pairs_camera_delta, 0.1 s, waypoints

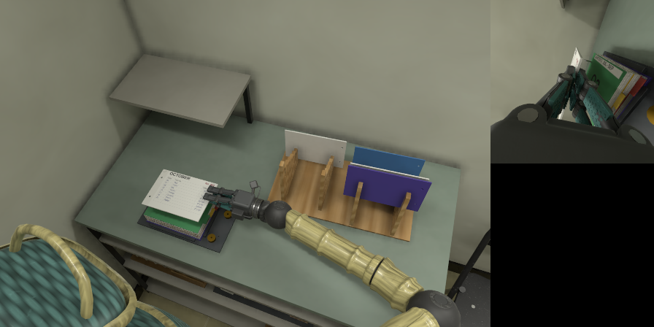R -110 101 1276, -92 -24 31, 11 61 79, 3. Base. Camera 1213, -11 -58 -80

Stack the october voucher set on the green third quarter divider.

position x=-14 y=+16 z=+28 rotation rx=+1.6 ry=-0.7 rz=+0.3 grip=-3 | base forward=+0 left=+0 turn_left=+0.0
